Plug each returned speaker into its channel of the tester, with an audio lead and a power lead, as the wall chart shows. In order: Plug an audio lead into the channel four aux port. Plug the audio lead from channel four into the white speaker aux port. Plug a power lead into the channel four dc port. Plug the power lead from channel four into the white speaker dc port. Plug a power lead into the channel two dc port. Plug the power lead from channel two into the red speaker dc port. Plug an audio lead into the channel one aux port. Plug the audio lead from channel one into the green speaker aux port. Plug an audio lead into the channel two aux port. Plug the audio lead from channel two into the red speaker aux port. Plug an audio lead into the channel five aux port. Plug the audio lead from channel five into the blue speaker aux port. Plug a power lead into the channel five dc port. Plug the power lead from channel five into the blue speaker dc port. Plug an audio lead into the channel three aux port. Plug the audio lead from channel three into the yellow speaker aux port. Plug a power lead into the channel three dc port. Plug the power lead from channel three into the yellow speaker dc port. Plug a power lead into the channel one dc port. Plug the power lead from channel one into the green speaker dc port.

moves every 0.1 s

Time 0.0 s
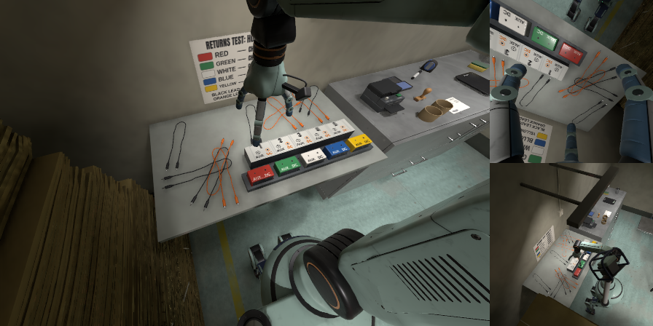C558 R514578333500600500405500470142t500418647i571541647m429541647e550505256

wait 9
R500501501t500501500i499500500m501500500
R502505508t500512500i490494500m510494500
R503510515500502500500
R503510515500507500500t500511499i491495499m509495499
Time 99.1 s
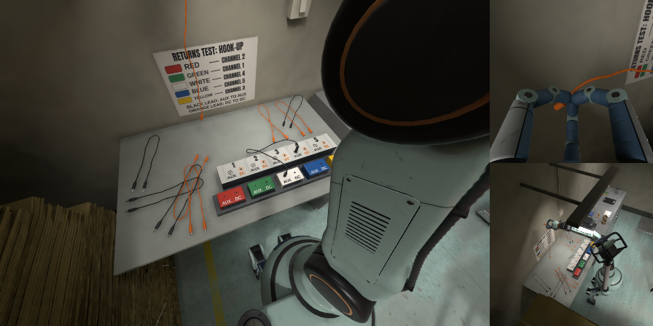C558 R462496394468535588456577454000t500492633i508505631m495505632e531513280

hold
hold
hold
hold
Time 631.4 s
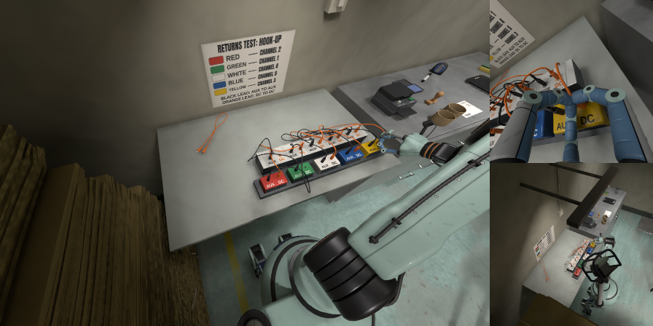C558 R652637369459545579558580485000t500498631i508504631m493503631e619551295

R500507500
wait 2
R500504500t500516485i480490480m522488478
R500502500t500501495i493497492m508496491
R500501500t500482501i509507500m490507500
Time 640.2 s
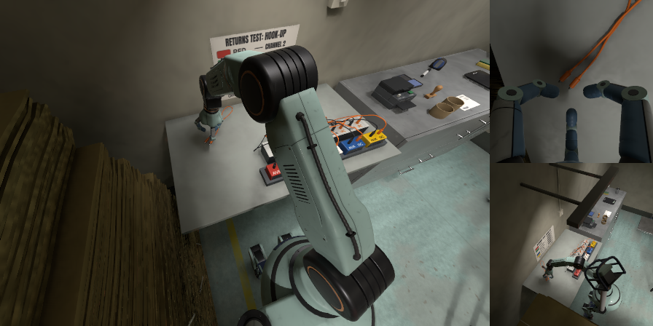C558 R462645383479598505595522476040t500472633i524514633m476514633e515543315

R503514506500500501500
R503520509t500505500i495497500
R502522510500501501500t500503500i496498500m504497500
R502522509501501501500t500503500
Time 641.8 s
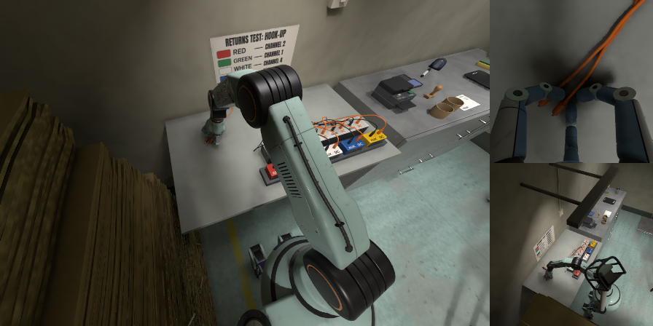C557 R464661389477597506594524476021t500480632i515509631m484509631e514553322

R500507499m493505505
Rm493505506
Ri508505505m492506506
hold
Ri509506506m491506507
R500508499t500505500i500501504m499501504
Ri498499502m502499502
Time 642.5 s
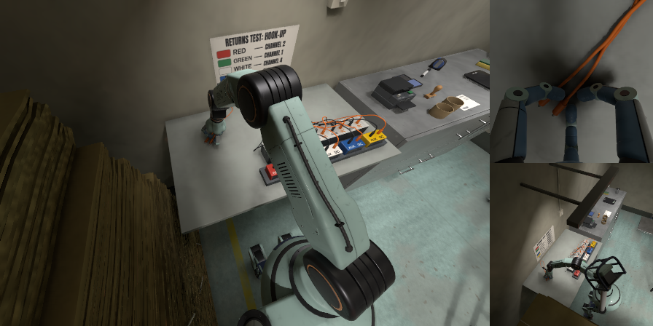C557 R464661389477597507594524476021t500481632i516509631m484509631e513553322

R500509500t500505500i497499501
R499510500t500504500i496499501m504499501
R499510500t500504500i497500502m503500502
R499510499t500504500i497500502m503500502
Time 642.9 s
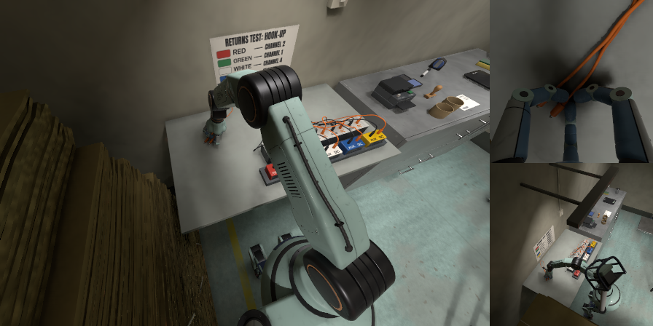C557 R464662389477597507594524476009t500487633i511505630m489505630e513554323

R498510499t500499500i498500503m498503503
Ri498500503
Ri498500503
Ri498500503
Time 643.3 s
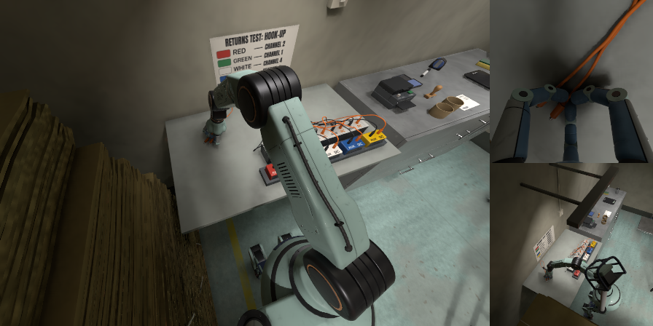C557 R464662389477597507594524476007t500486633i508503629m489505629e513554323

R499510499i498500503m497503504
hold
Ri498501503
Ri498501503
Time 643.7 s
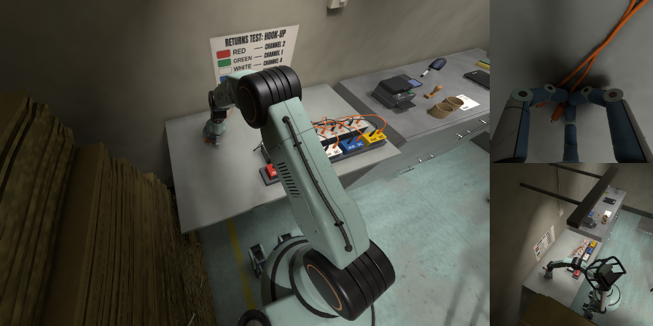C557 R464662389477597506594524476005t500486633i505501629m489504628e513554323

R498509499i498501503
R498506499t500501500i502503503m498503504
R498502499t500508495i494498496m506499498
R499497499t500514491i487494489m513494492
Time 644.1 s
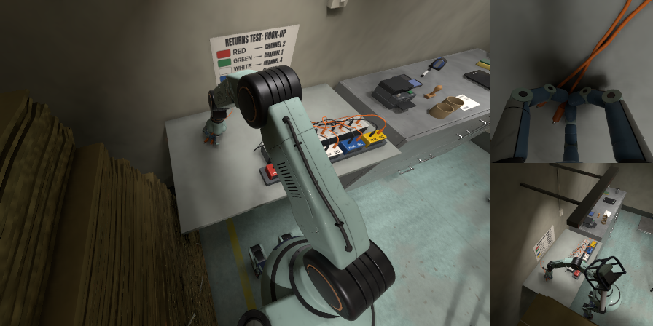C558 R464662389477597506594524476004t500486633i504501630m489505629e513554322

R499491500t500516488i483491484m517491487
R500484500t500516489i483490484
R500481500t500514490i484491486m514492489
R500481500t500510493i488493491m509495493
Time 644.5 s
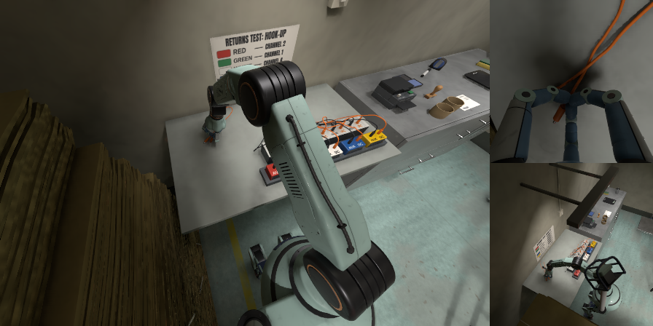C558 R464656389477597506594524476000t500490632i503502630m492504629e515551321

R500484500t500507495i491494494m506497496
R500491500i491494494
Rt500508495m506496496
hold
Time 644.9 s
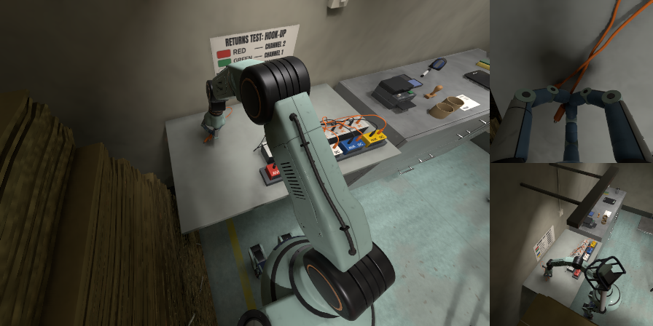C558 R464652389477597506594524476000t500489633i503502631m492505630e515548319

R500500500m507496495
Rt500509494
hold
R499500499i490494493
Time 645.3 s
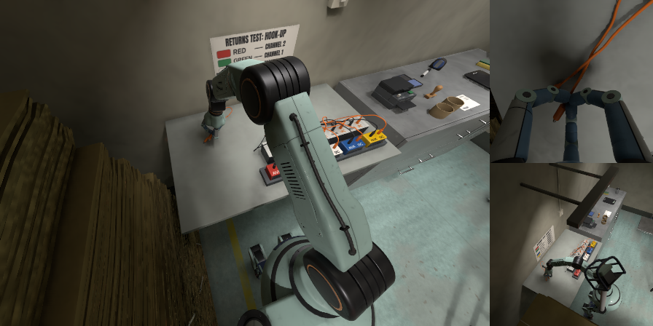C558 R464652389477597506594524476000t500490633i503503631m492505630e515548319

R499501496499499498500
R498503493499497495500
R497504490499496493500m508496495
R497505488499495492500
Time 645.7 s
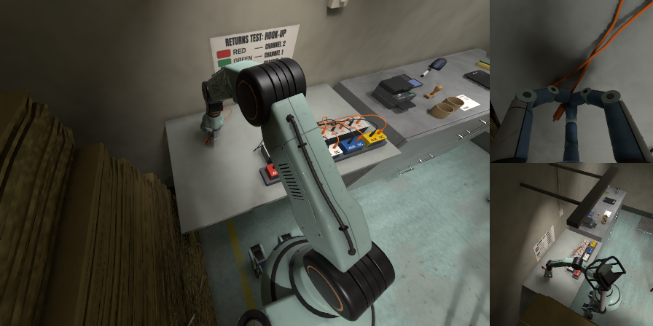C558 R464653386483598504596518479000t500490634i503503632m492505631e513549319

R497505487499495491500
R497506487498495491500t500509493i490493492
R496506487498495492500m508495494
R497507489499495493500
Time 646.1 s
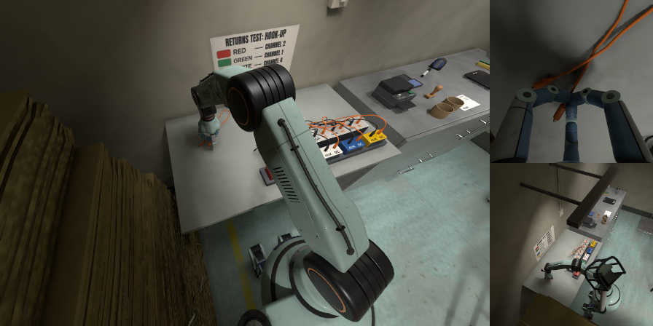C558 R463655380495600501599505487000t500490634i503503632m492505631e509551318

R498509490499497495500
R498510492499498497500
R499510495
R500509498
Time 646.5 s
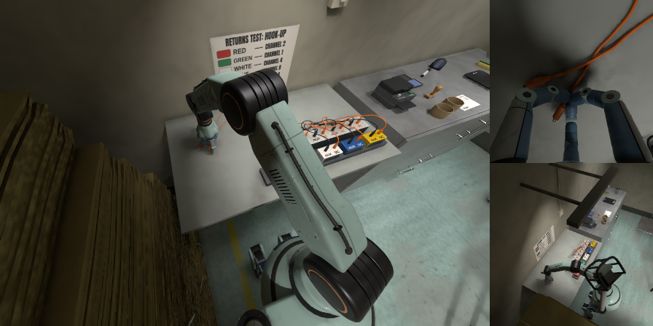C558 R462659377500600500600500490000t500490634i503502632m492504631e506553317

R500505500
hold
hold
hold
Rt500507494i493495494m506497496
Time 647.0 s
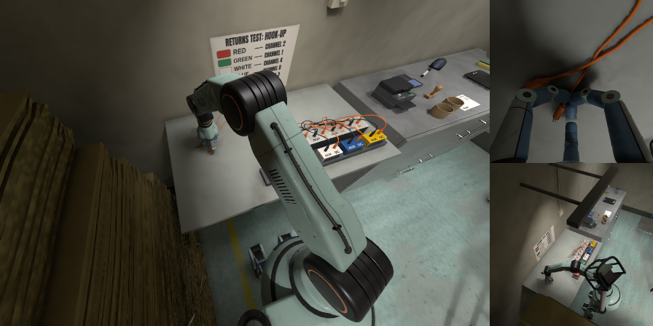C558 R462661377500600500600500490000t500490634i503502632m492504631e506554318

Rt500500497i503501498m499501499
Rt500493498i511506500m493504501
Rt500491499i514507501m492505502
hold
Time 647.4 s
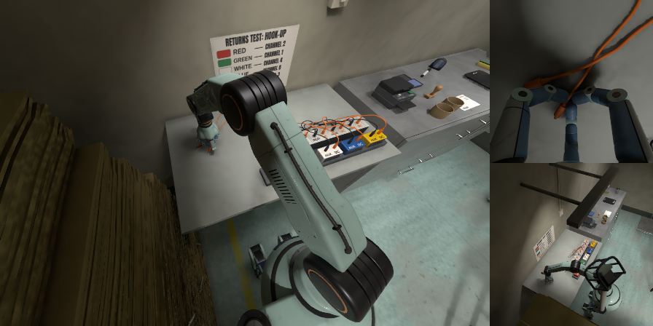C558 R462661377500600500600500490012t500484632i511506631m487507631e506554318

hold
Rt500499500
hold
R500502499
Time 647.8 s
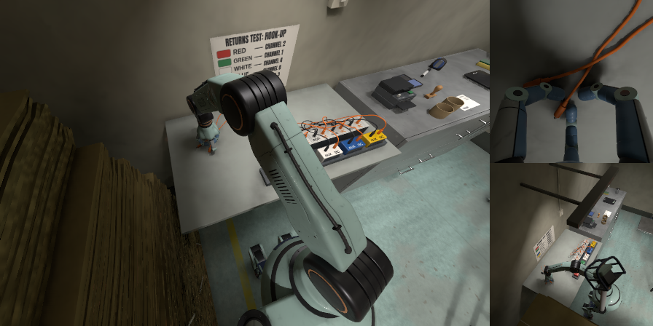C558 R462661377500600500600500490022t500481632i517510632m484509633e506554318

R500503497
R500504495i499500500
R500504495
R500503497
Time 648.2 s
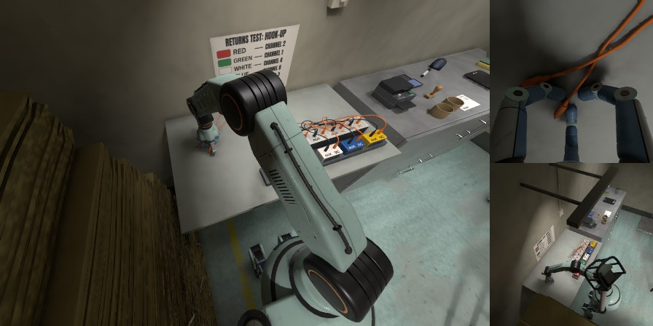C558 R462662376500600500600500490022t500481632i517509632m485509632e506553317

hold
Rt500500501i500500501m498500501
hold
Rt500502501i499499501m500499501
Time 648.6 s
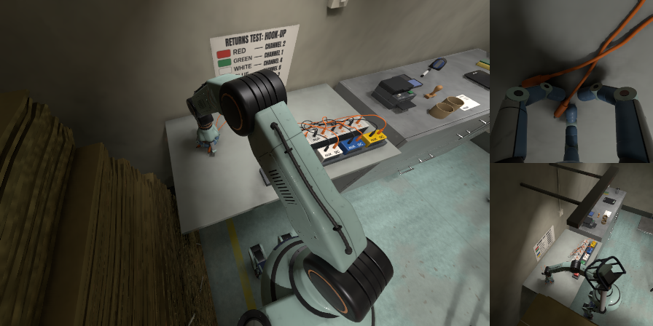C558 R462662375500600500600500490021t500481632i516509632m485509632e506553317

Rt500504501i496498501m503498501
Rt500504500
Rt500504500i496498500m504498500
Rt500504500i496498500m504498500
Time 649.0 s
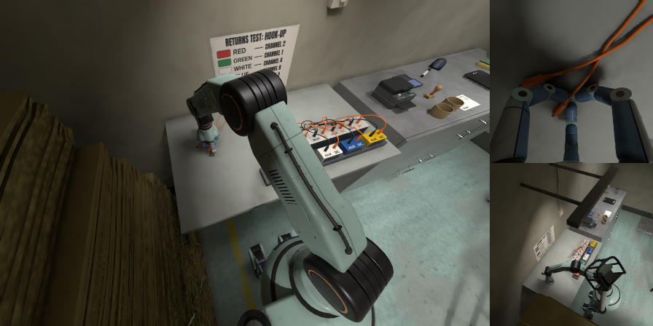C558 R462662375500600500600500490013t500485632i513507632m487507632e506553317

Rt500504500i496498500m504498500
Rt500498500m499500500
Ri496498500
Ri496497500
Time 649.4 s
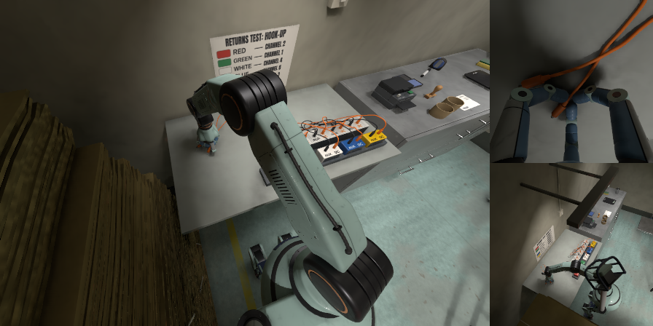C558 R462662375500600500600500490009t500485632i508505632m489507632e506553317

Rm498501501
Ri497498501
Ri497498501
Ri497498501
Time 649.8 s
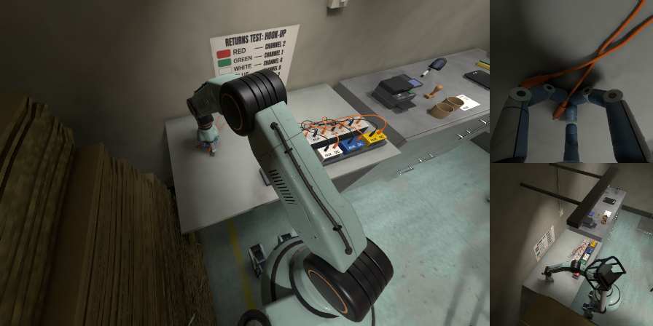C558 R462662375500600500600500490007t500485632i505503632m488507632e506553317

Ri496498501
Ri496498501
Ri498499500m500500501
Rt500507496i492495493m509495494
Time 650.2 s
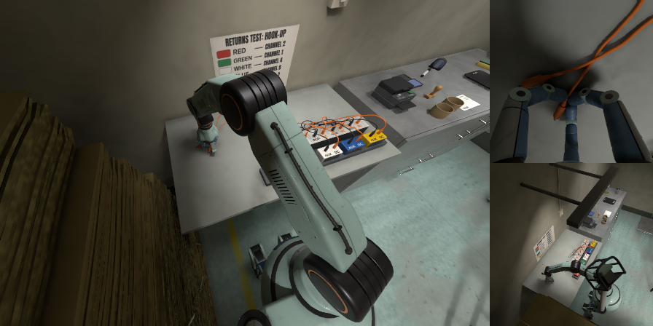C558 R462662375500600500600500490006t500484632i502501632m488507632e506553317

Rt500513492i486492485m516491487
Rt500517489i482489480m520489483
Rm517490485
hold
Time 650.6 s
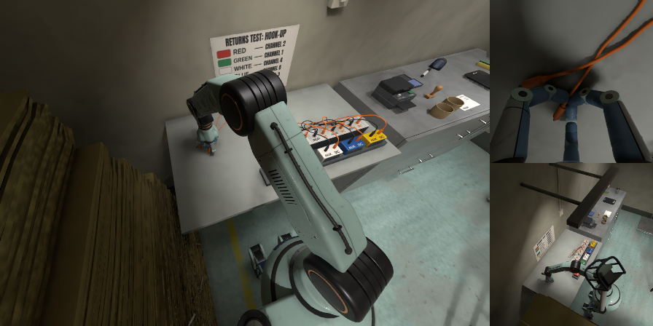C558 R462662375500600500600500490000t500487631i502501631m492505630e506553317

Rm517490485
Ri481489482
hold
Ri481489481
Rm517490484
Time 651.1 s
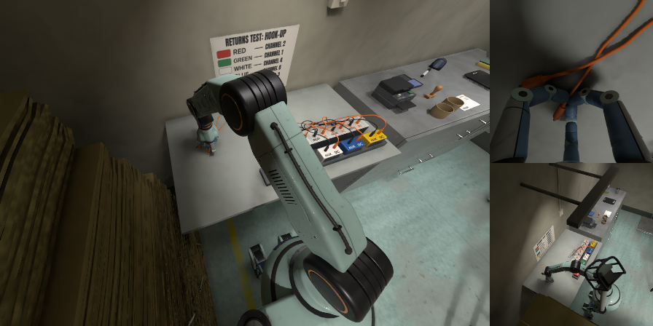C558 R462662375500600500600500490000t500487631i502501631m492504630e506553317

hold
R501499500
R501496500
R500492500t500513491i483490484m515492487
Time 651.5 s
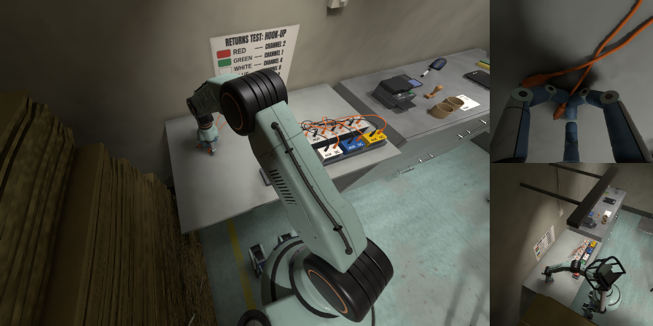C558 R462661375500600500600500490000t500487631i502502631m492505630e506553317

R500489500t500510495i487492490m510494492
R500487500t500507496i491494493m507496495
R500485500i490494493
R500484501t500508495m508495494
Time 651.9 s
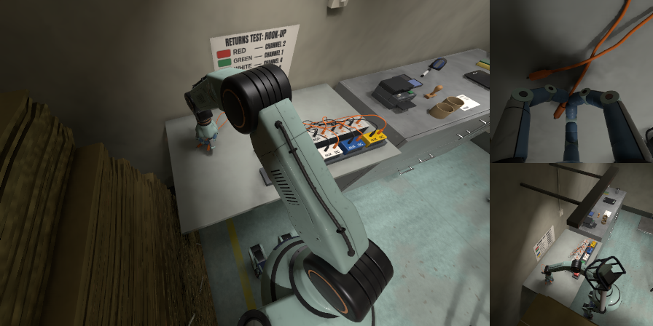C558 R462655375500600500600500490001t500487632i502502632m492505631e507550315

R500484501
R500489500i490493492
hold
hold
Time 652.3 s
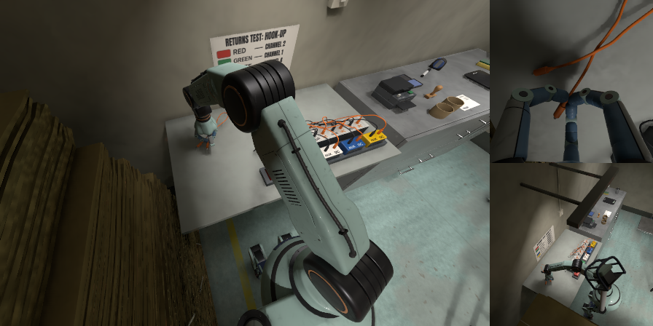C558 R462651375500600500600500490001t500487632i502502632m491505631e508548314

R500500500
R500499500i489493491
R501493500t500510494i487492489m511494492
R503484500500499501500i487492488m511494491
R504477500499496504500t500511493
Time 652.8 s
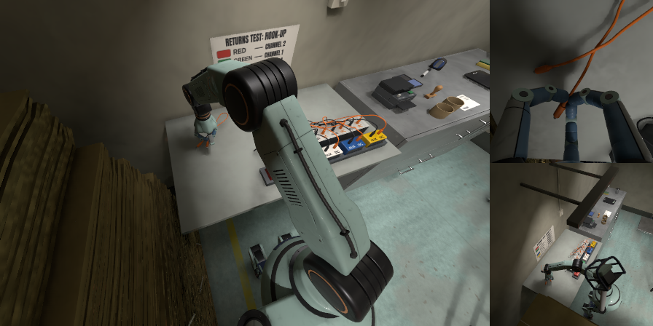C558 R463648375499600500600501491001t500487632i502502632m492505631e509546313

R505475500498492506500
R506472500497488509500
R506470500497487511500i486491488m512493491
R507468500498486512500t500513491i484490485m515492488
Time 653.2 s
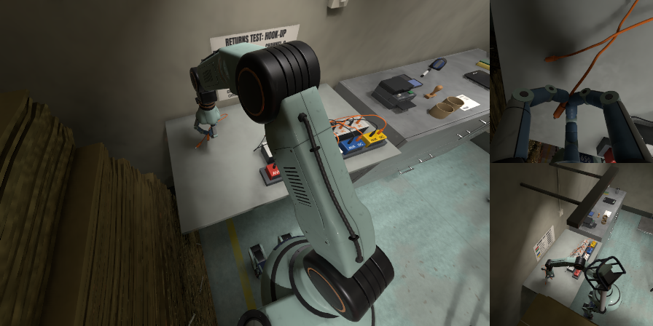C558 R464636375487599496599513506001t500487632i502502632m492505631e515539311

R508468500500486512500t500515489i481488481m517490485
R509468500501487512500t500517487i479487478m519489482
R510469500501487513500t500519485i477486474m522488478
R512469500502487513500t500521483i476485471m524487475
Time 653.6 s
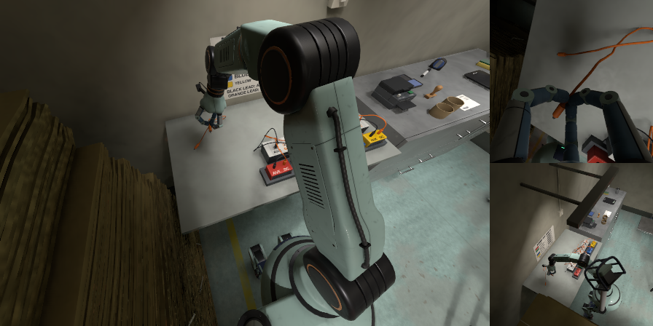C558 R468622375470595493592531526000t500488632i502502632m492504631e523531308

R514470499503488513500i475485471
R518470499505488514500i475486471
R522472499506489514500t500519484m524487475
R526475498507490513500
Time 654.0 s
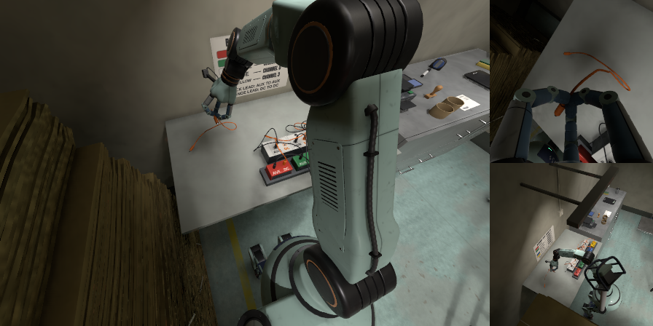C558 R475609374453588493578545544000t500490632i502501632m492504631e532524303

R530477498507490513500
R533480497508492514500i474485470
R536483497510494514500
R539486496512495514500
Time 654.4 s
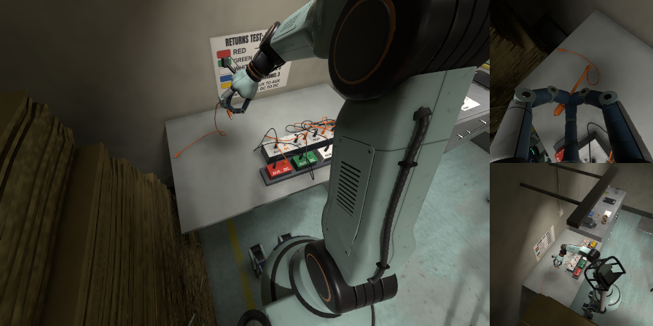C558 R488600373436577498561553559000t500490632i501501632m492504631e542518296

R541490496512496513500
R541495496513499512500
R542498496514501511500
R541501495514502510500t500518485i476486474m522488478
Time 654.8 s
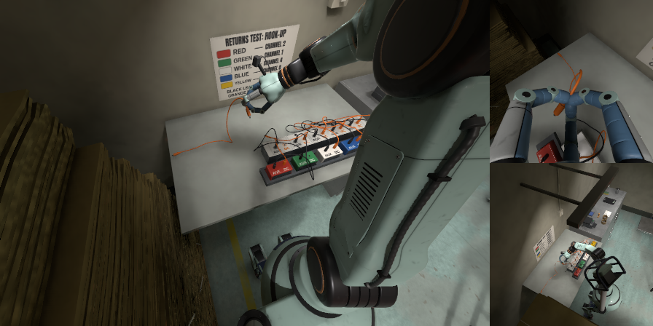C558 R505596371423563511551550570000t500490632i501501632m492504631e549514290

R541503495515503509500t500515489i479488480m519490483
R539505496515505507500t500514489i481488481m518490484
R537506496516507506500t500512491i483490484m516491487
R535508495516507504500t500510493i486491488m513493490
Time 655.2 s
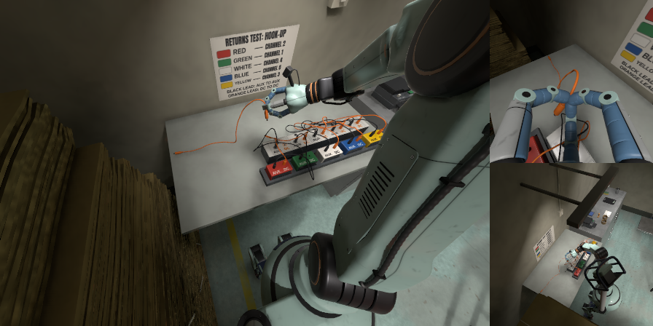C558 R522598370418549530551538577000t500490633i501501632m492504632e554513287

R535509495516508503500
R534511496515509501500
R533514496515510500500
R528523496515510499500t500512491i484490485m515492487
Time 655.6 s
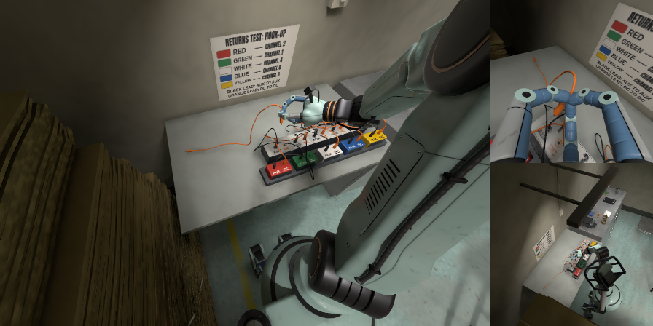C558 R537602368422537551561521577000t500489633i501501633m492504632e559513287

R522534497514510497500t500511492i486491487m514493489
R516539498512509496500
R510538498510507495500
R504532498507504495500
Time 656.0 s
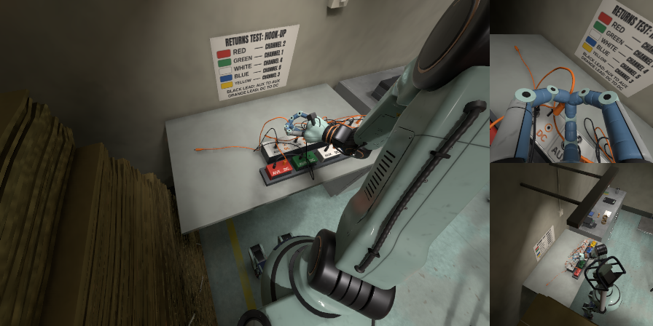C558 R545617368432530567571504570000t500489633i501501633m492504632e566520297

R500525499
R500515500501501499500
R500506500
hold
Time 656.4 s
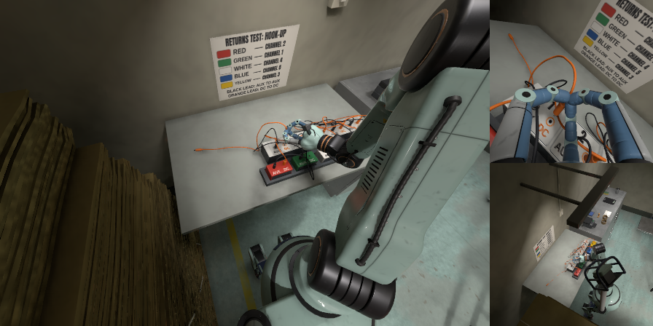C558 R546624368434529569572500569000t500489633i501501633m492504632e568524303

hold
hold
R502503497
R504506495
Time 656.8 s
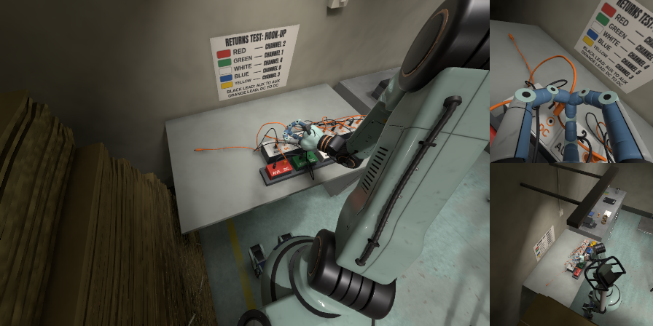C558 R546624368434529569572500569000t500489633i501501633m492504632e569524303

R504508496
R502510498
R500511501
R499510504
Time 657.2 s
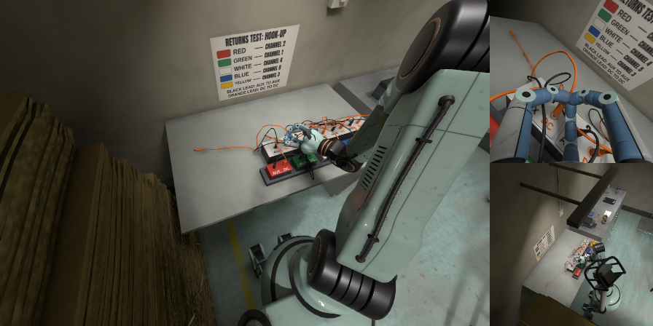C558 R547628367434529569572500569000t500489633i501501633m492504632e571527306

R498510505
R498509504
R499507504
R500507503
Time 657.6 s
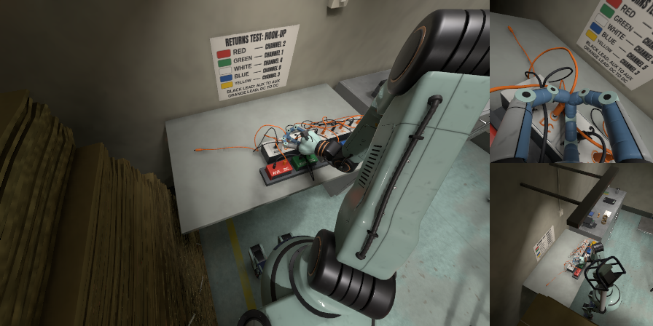C558 R546632368434530569572500569000t500489633i501501633m492504632e572530310

R500506502t500512491i485491485m515493488
R499505502t500514489i482489482m517491485
R500503500500499497500t500516488i480488479m520490482
R502501497499498493500t500517486i478487475m522489479
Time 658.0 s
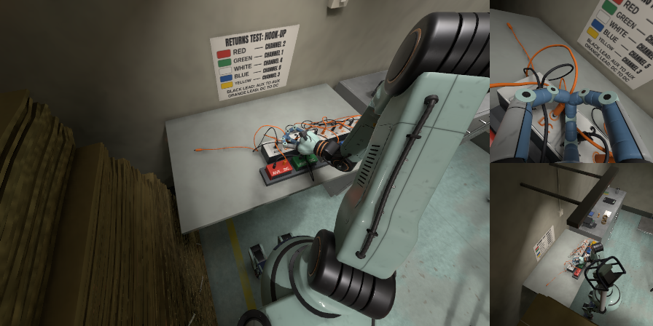C558 R546634369434532568572499569000t500490633i501501633m492504632e571530310

R503500496498498492500t500519484i476486472m524487476
R503500496498498492500t500521482i474485469m525486473
R503500496497498492500
R503500496497498492500t500519483i476485471m524487475
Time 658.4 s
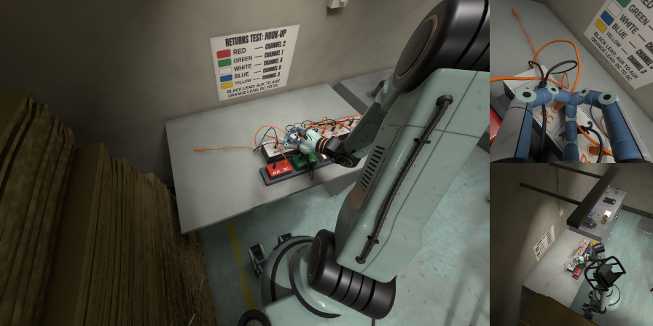C558 R547634367437543565570493571000t500490633i501501633m492504632e569525305

Rt500517486i478486475m522488478
R501500499500500498500
R500501500500500499500i478487476m522488479
R500501500t500518485i477486474m523487477
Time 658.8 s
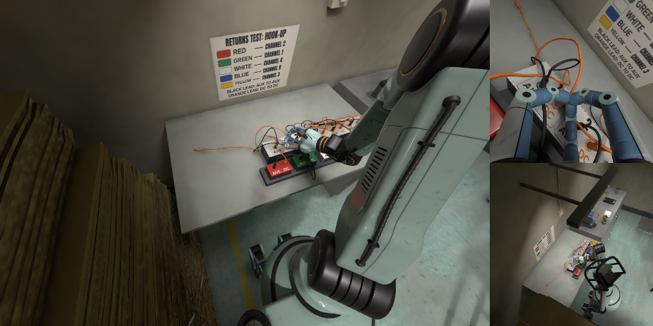C558 R548634367439546564569491572000t500490633i501501633m492504632e567524303

Rt500519484i476486472m523487476
Ri476485472
Rt500519483i475485471m524487474
Rt500520483i475485470m525486474
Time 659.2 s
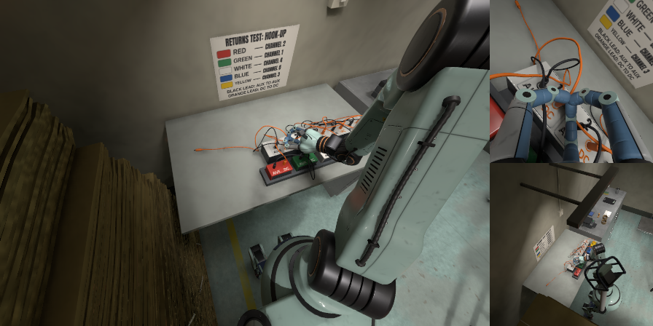C558 R548634367439546564569491572000t500490633i501501633m492504632e567524303

Rt500520482i475485469m525486473
R500502500
R500504500
R500506500
R500508500
